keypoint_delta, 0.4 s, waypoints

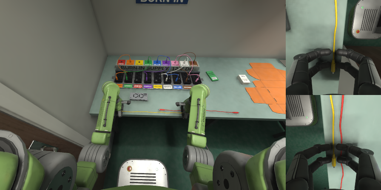R 287 717 343, 0 100 1, 3 -1 100, 11, tips 18 -13 131, 18 14 131, -18 16 130, -18 -12 131. L -163 718 358, 1 100 1, -3 1 -100, 10, tips 19 13 130, 18 -13 130, -18 -13 130, -18 13 130. Base. Camera 715, 0 82 57, 100 0 0

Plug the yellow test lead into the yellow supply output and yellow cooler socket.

R500504499500500507500500486t500505500i500493500m500501501r500508500 L500502500500501508499501488t500494500i500508500m500500501r500500501 B500500500
